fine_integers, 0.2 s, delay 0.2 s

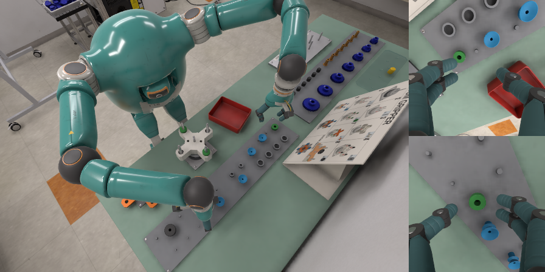R 624 -118 47, 0 0 -100, -93 38 0, 54, tips 0 -36 145, 12 35 146, -12 35 146. L 508 270 115, 0 0 -100, -43 -90 0, 54, tips 0 36 146, 12 -35 147, -12 -35 146. Base. Camera 745 -158 756, -43 25 -87, 57 82 -5
62450,-11773,4735,-17480,26038,32,5435,0,-3628,14533,1152,3520,14615,-1152,3513,14647,50765,26997,11519,30649,-6878,-9,5431,0,3632,14562,1152,-3518,14664,-1151,-3501,14644,0,0,0

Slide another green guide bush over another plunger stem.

62441,-11798,4244,-17491,26057,92,3920,0,-2628,14533,1151,2570,14615,-1152,2513,14647,50777,27040,11439,30686,-6866,-1,5471,0,3603,14560,1152,-3509,14661,-1151,-3511,14637,18,3,-1
